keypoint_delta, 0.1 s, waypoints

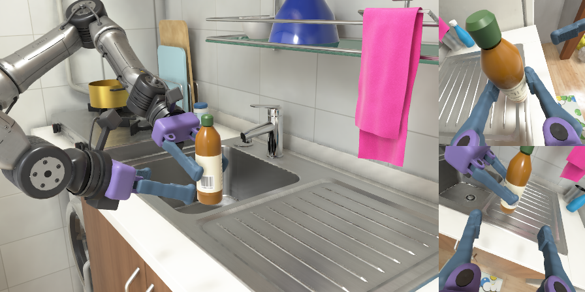R -95 271 631, 66 41 63, 70 -3 -72, 100. L -27 272 713, 58 49 -65, -74 0 -67, 42. Camera 435, -1 31 95, 100 3 0

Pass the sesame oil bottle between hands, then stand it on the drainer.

R500503501509493499501500492 L507500487496500499492500490
